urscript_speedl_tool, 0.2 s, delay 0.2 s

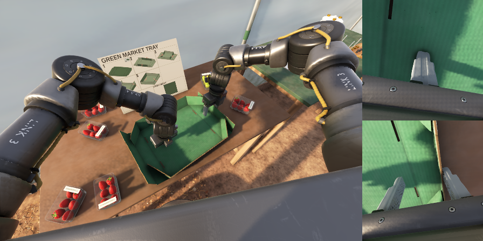R 153 586 481, -3 100 -3, 82 4 58, 67. L -85 643 325, -12 98 17, 81 0 58, 0. Base. Camera 659, 0 82 58, 100 0 0

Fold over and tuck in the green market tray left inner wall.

speedl(in_tool([-0.004, -0.114, -0.050, 0.00, 0.00, 0.00]), a=5) # right
rq_move(101) # right
speedl(in_tool([0.000, 0.000, 0.000, 0.00, 0.00, 0.00]), a=5) # left
rq_move(255) # left
set_base([0.000, 0.000, 0.00])
